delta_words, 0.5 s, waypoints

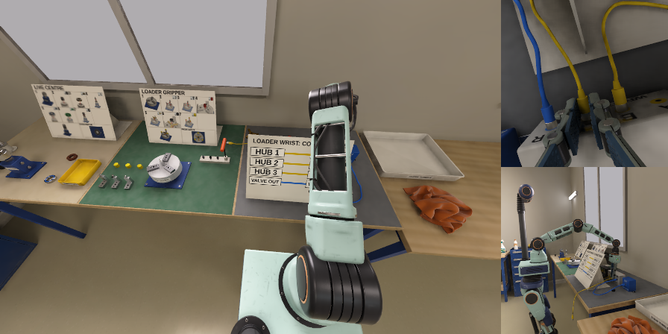R 351 655 590, -1 99 -13, -100 0 8, 14. Base. Camera 1559, 0 79 62, 100 0 0

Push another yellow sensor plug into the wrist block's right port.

R near 2 tipaway 0 close 13 B500500500
